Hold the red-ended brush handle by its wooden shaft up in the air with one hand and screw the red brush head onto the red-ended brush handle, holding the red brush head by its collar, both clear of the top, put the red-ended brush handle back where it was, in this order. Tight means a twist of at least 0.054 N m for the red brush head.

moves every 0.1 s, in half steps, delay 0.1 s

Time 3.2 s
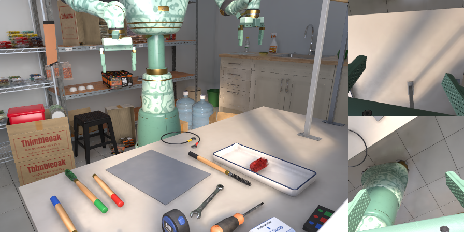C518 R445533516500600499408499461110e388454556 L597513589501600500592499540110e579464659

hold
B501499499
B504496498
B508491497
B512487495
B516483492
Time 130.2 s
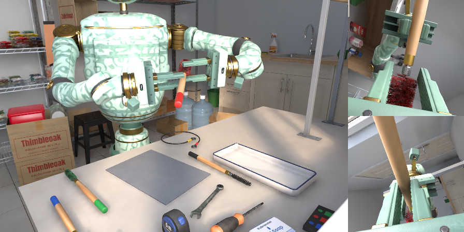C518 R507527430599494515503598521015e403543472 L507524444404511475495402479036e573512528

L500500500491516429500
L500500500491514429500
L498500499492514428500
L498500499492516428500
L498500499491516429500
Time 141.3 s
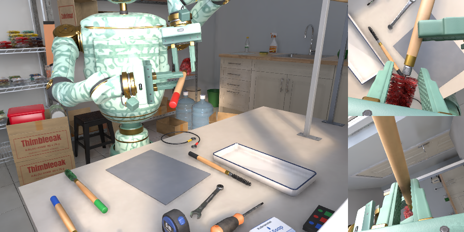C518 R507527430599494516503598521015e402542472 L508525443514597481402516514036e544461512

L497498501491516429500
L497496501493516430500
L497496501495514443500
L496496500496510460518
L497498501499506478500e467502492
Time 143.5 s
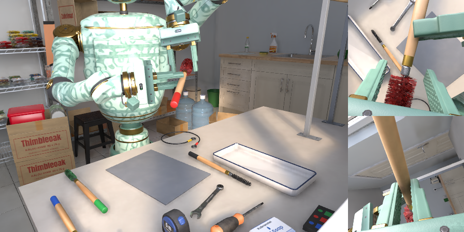C518 R507527430599495516502598521015e402542472 L508525443502598482402505517054e543460512

L499500502513478602500
L497500501515478600500
L497498501516478601500
L497496501515478603500
L497496501515478603500
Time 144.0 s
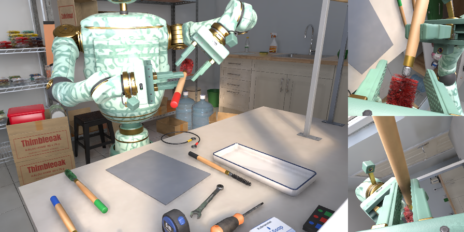C518 R507527430599495516502598521015e402542472 L507524443424564487437423493054e566488519

L497496501513476602500
L497494501515476603500e513612536
L499494502515476603500
L500494500515478603500
L503494499515478603500
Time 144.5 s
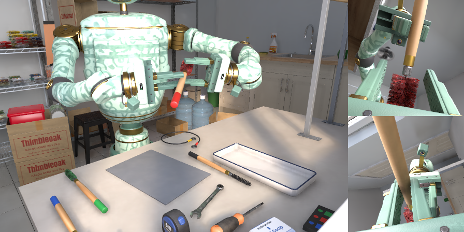C518 R507527430599495516502598521015e402543472 L507523443406481472527407475054e572518528

L503494499515476603500
L504496500516476601500
L504498500515476603500e428612522
L505498499515476603500
L505500499517476604500
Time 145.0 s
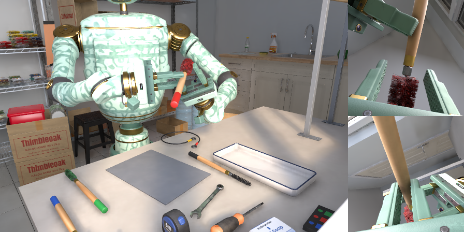C518 R507527430599495516502598521015e402543472 L509522443473419448596480481054e554555536

L506502501518478602500
L506502501516478601500
L506504501515476603500e339558496
L503506502517478599492
L501506503514482581500
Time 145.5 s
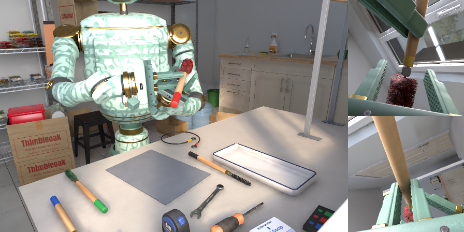C518 R507527430599494516502598521015e402542472 L511522443549436440580560500054e524572537

L501506503510488560500
L501502503505494534500
L499500502
hold
hold
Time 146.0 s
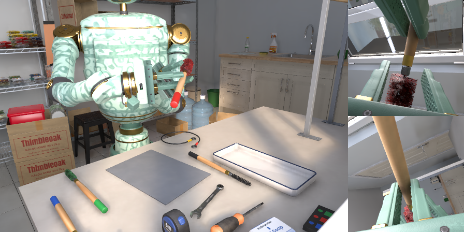C518 R507527430599494516502598521015e402542472 L511523443572462442552585510046e501573535

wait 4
L500498500
hold
L502498501
hold
hold
L499498502500500500497
L500498500500500500496
hold
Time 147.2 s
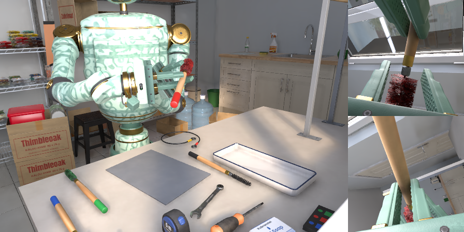C518 R507527430599494516502598521015e402542472 L511523443572462442552585510043e501573534

hold
L499500502500500500497
hold
L499500502500500500497
hold
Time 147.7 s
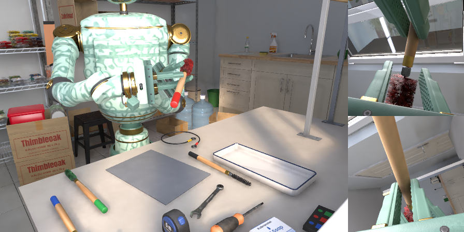C518 R507527430599495516502598521015e402542472 L511523443572462442552585510037e501573534

L500498500500500500497
hold
hold
L499500502500500500496
L499500502500500500509
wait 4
L500498500498502487500
L500498500495506474500
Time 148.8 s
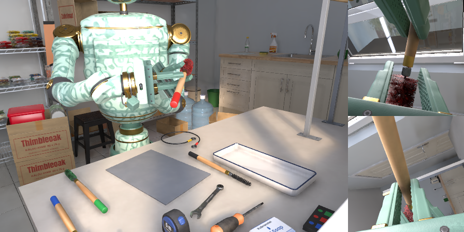C518 R507527430599495516502598521015e402542472 L511523443572462442552585510036e500573534

L500496500493508458500
L499496502492510448500e595496508
L497496501492512444500
L497496501491512441500
L497496501491512441500
